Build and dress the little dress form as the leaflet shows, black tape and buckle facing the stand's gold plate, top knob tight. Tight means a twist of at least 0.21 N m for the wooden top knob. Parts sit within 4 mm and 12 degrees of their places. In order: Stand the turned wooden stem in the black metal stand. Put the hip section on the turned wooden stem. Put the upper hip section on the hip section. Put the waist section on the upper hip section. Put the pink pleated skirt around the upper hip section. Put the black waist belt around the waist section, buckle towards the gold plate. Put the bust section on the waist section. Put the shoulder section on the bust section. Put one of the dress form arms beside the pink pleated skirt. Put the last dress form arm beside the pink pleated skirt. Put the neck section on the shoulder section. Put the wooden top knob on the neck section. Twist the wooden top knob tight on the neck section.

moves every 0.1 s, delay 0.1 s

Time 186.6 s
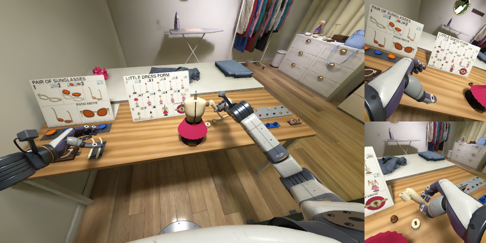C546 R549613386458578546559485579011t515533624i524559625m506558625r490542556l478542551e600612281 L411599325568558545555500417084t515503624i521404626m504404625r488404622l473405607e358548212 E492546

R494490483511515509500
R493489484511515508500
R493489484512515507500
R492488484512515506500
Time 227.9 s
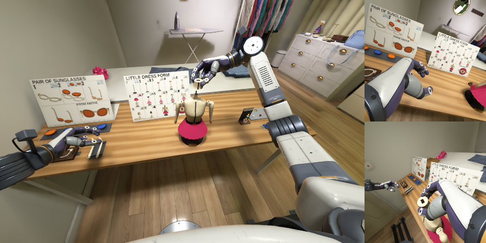C546 R514561366442558443430500571030t516523624i524566625m507569625r490543556l478541551e587579316 L411599325569557545555500416035t515479625i523428626m506428625r490459566l479461559e358547212 E492546

hold
hold
R500500500500499500500
hold
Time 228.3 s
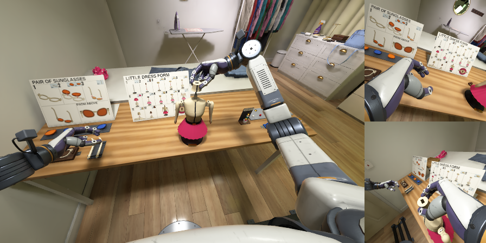C546 R513562366442558443430500571030t516523624i524566625m507569625r490543556l478541551e587581315 L411599325569557545555500416035t515479625i523428626m506428625r490459566l479461559e358547212 E492546

hold
hold
R500501501500500498500
R499503501500500497500
R499507501
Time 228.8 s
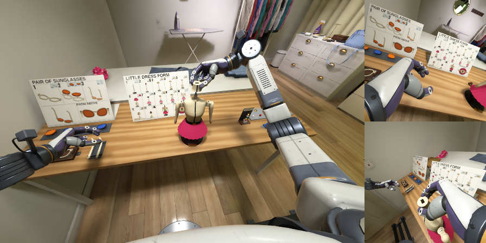C546 R514562366443558442429501570030t516523624i524566625m507569625r490543556l478541551e587581315 L411599325569557545555500416035t515479625i523428626m506428625r490459566l479461559e358547212 E492546

R500512500
R500514500
R501515500
R500514500
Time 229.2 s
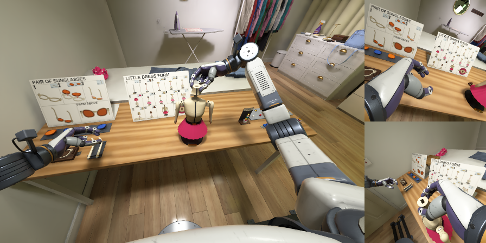C546 R513566366444559442429502570030t516523624i524566625m507569625r490543556l478541551e587582314 L411599325569557545555500416035t515479625i523428626m506428625r490459566l479461559e358547212 E492546

R500515500
R500514500
R500514500
R500509500
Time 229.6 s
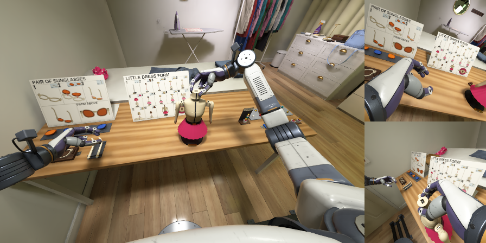C546 R513572366444559442429502570030t516523624i524566625m507569625r490543556l478541551e587586313 L411599325569557545555500416035t515479625i523428626m506428625r490459566l479461559e358547212 E492546

hold
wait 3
Rt501515497i498492498m500493498
Rt500501500i500499500m500499500
Rt500498500i500502500m500502500
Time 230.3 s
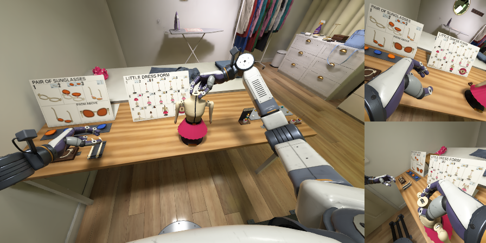C546 R513575366444559442429502570030t515523624i524567626m507569625r490543556l478541551e587587312 L411599325569557545555500416035t515479624i523428626m506428625r490459566l479461559e358547212 E492546

Rt500497500i500504500m500504500
Rt500491500i500512500m500510500r500499502l500499501
Rt500491500i500512500m500511500r500498504l501497503
Rt500495500i500508500m500505500r500499503l501498505
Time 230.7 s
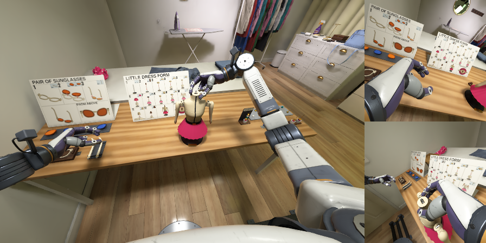C546 R513574366444559442429502570041t515518625i524572626m507575625r490543557l478541551e587587312 L411599325569557545555500416035t515479625i523428626m506428625r490459566l479461559e358547212 E492546

Rr500499506
Rt500501500l500500502
Rr500499505l500500502
R503495503i500499500r500500502
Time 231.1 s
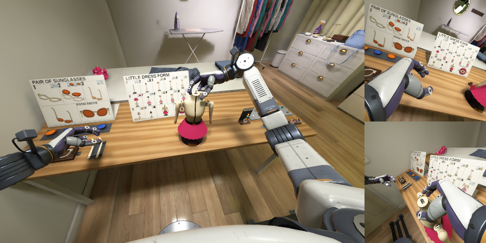C546 R513574366444559442429502570052t515513625i524580626m507580625r490541563l479539556e587587312 L411599325569557545555500416035t515479625i523428626m506428625r490459566l479461559e358547212 E492546

R508484508r500500502l501500502
R514472515
R518463519l500500502
R516468517
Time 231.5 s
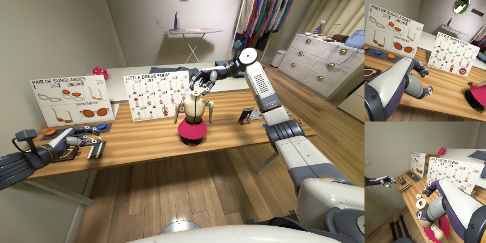C546 R516569369444559442429502570051t515514625i524580626m507580625r490540566l479539558e587582315 L411599325569557545555500416035t515479625i523428626m506428625r490459566l479461559e358547212 E492546

R509482509l500500501
hold
hold
hold
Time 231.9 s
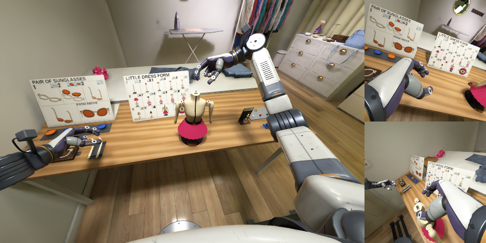C546 R521560373444559442429502570051t515514625i524579626m507580625r490540566l479539559e585575318 L411599325569557545555500416035t515479625i523428626m506428625r490459566l479461559e358547212 E492546

hold
B500499501
B500494506
B500484514
B501471525
B501459536
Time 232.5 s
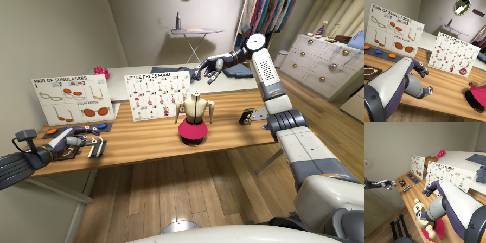C546 R521560373444560442429502570051t515514625i524579626m507580625r490540566l479539559e586575318 L411599325569557545555500416035t515478624i523428626m506428625r490459566l479461559e359547212 E492546

B499449545
B497442551
B496437556
B493433560
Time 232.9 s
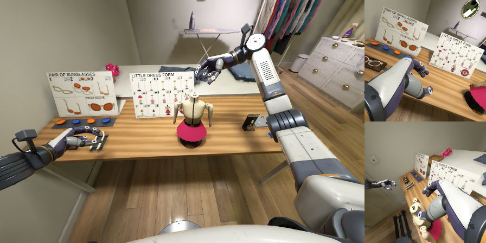C546 R521560373444559442429502570051t515514625i524579626m507580625r490540566l479539559e585575318 L411599325569557545555500416035t515479625i523428626m506428625r490459566l479461559e358547212 E492546

B489432560
B486433559
B485438556
B485446551
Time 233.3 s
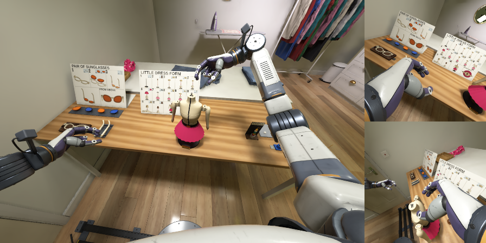C546 R521560373444559442429502570051t515514625i524579626m507580625r490540566l479539559e585575318 L411599325569557545555500416035t515479625i523428626m506428625r490459566l479461559e358547212 E492546

B485454544
R497501501 B486464535
B489474525
B494486514
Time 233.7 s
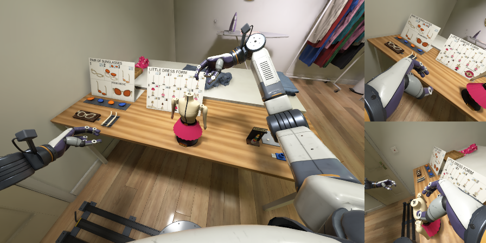C546 R521560373444559442429502570051t515514625i524579626m507580625r490540566l479539559e585575318 L411599325569557545555500416035t515479624i523428626m506428625r490459566l479461559e358547212 E492546

hold
hold
hold
hold
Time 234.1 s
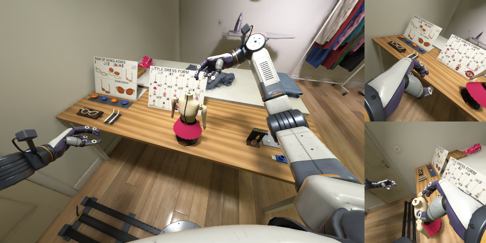C546 R521560373444559442429502570051t515514625i524579626m507580625r490540566l479539559e585575318 L411599325569557545555500416035t515479625i523428626m506428625r490459566l479461559e358547212 E492546

hold
hold
hold
hold
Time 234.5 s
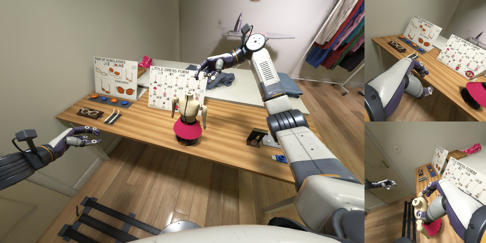C546 R521560373444559442429502570051t515514625i524579626m507580625r490540566l479539559e585575318 L411599325569557545555500416035t515479625i523428626m506428625r490459566l479461559e358547212 E492546

hold
hold
R503516508505495496500t500503500i500498500m500497500
R504533516509491492500t500507499i499496499m500496499r500500499
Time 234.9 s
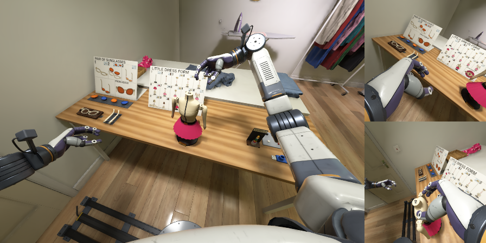C546 R521561373445560442429502570051t515514625i524579626m507580625r490540566l479539559e585575318 L411599325569557545555500416035t515478625i523428626m506428625r490459566l479461559e358547212 E492546

R502543518512489490500t500501500i500498500m500499500r499500500
R500542515513488490500t499500500m499500500
R500540511514488490500t500498500i500501500
R500537509514488491500
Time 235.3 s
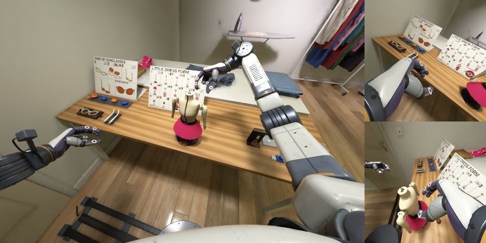C546 R522578380463575446419501558046t515517624i524577626m506577625r489540566l479539559e580573320 L411599325569557545555500416035t515479625i523428626m506428625r490459566l479461559e358547212 E492546

R500535508514488491500r501500500
R499533508515488492500m501500500
R500531508515488493500
R500531507515488494500
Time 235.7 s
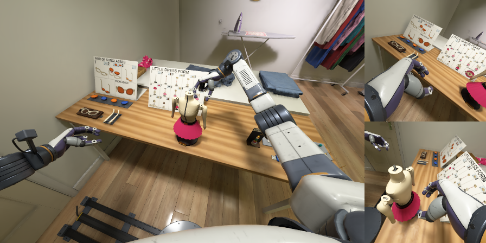C546 R523593384481589458410501544046t515516624i524577625m506577625r490540566l479539559e576574321 L411599325569557545555500416035t515479625i523428626m506428625r490459566l479461559e358547212 E492546

R500532507515488494500
R500534508516489495500
R501535509516488496500
R502539509516488496500
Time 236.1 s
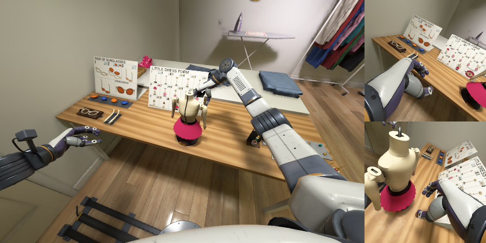C546 R524606388493597476404501528046t515516624i524577625m507577625r490540566l479539559e575577321 L411599325569557545555500416035t515479625i523428626m506428625r490459566l479461559e358547212 E492546

R502545510516489497500e501516494
R501551510515490498500e501517493
R502548508511492499500
R501540505507495499500
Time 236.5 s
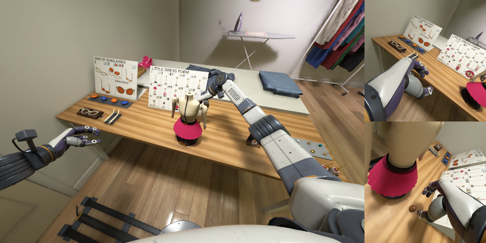C546 R524625393499600496401500513046t515516624i524577625m507577625r490540566l479539559e574583319 L411599325569557545555500416035t515479624i523428626m506428625r490459566l479461559e358547212 E492546

R500524503
hold
hold
hold
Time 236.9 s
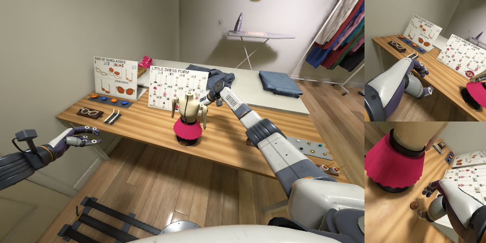C546 R525633394500600500401500510046t515516624i524577625m507577625r490540566l479539559e573587318 L411599325569557545555500416035t515479625i523428626m506428625r490459566l479461559e358547212 E492546

hold
R500514499
R500527499
R500532498
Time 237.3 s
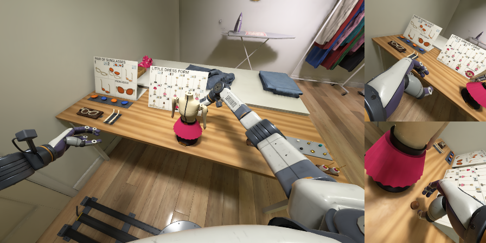C546 R525637393500600500401500510046t515516624i524577625m507577625r490540566l479539559e573587318 L411599325569557545555500416035t515479625i523428626m506428625r490459566l479461559e358547212 E492546

R500525500
R500521499
R500516500
R501509500
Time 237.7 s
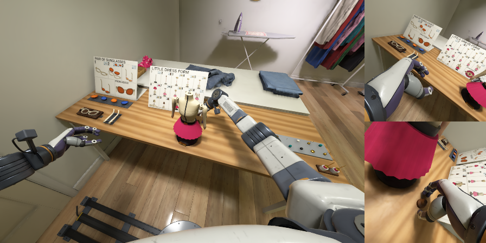C546 R525647393500600500401500510046t515516624i524577625m507577625r490540566l479539559e569591317 L411599325569557545555500416035t515479625i523428626m506428625r490459566l479461559e358547212 E492546

R500503500
hold
Rt500505500i500495500m500495500
hold
Rt500505500i500495500m500495500
